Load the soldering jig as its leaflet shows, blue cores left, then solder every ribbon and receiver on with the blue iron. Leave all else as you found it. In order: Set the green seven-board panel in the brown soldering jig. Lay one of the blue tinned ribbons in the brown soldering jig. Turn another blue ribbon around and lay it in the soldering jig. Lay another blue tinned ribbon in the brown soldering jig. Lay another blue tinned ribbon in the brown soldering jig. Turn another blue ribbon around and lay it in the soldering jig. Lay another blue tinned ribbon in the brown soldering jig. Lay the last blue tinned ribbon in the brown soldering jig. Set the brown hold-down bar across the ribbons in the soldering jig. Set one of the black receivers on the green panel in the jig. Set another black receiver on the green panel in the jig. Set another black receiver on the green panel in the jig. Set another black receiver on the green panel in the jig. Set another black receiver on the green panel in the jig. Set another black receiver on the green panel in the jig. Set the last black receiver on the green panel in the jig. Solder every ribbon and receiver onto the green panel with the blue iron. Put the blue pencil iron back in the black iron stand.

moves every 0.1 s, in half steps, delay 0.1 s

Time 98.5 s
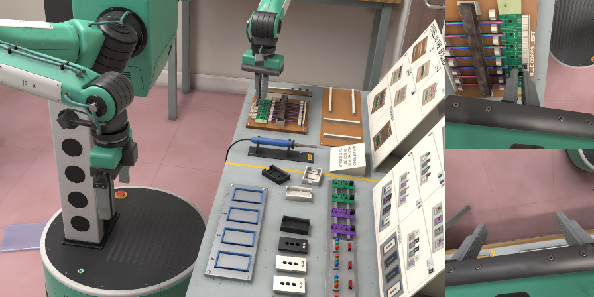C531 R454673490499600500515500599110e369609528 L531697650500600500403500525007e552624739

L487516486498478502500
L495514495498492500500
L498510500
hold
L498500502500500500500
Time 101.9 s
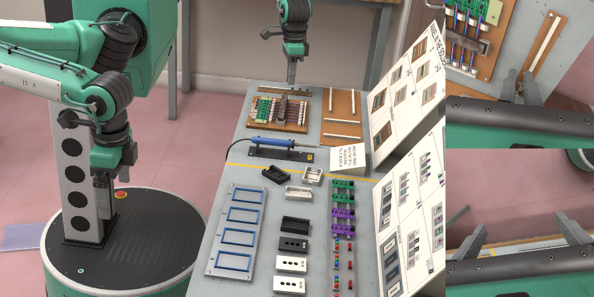C531 R454673490499600500515500599110e369610528 L557697680499599490499510599013e539629775

L512518518500522498500
L503516507
L500510502500502500500
hold
hold
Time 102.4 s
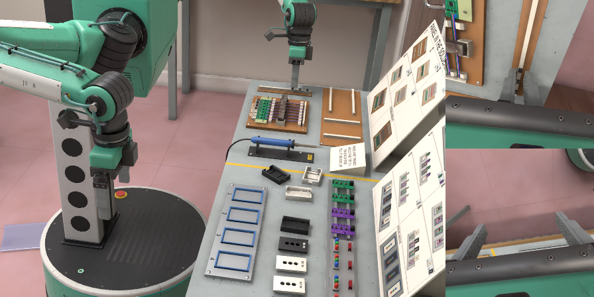C531 R454673490499600500515500599110e369610528 L559701683498599489514511598013e537632778

hold
L498506500500502500500
L498512500500504500500
L498512502500504500500
L498506502500504500500
hold
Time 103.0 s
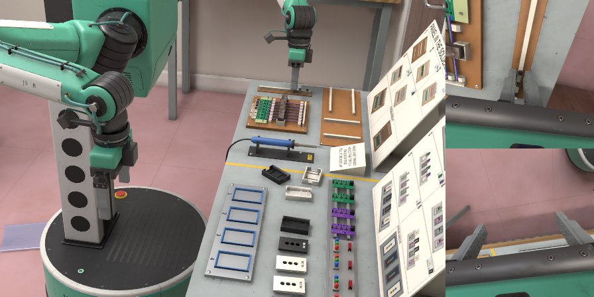C531 R454673490499600500515500599110e369610528 L559703683497599489516511598013e537633777

hold
hold
L498498502500500500495
hold
hold
L498500500500500500497
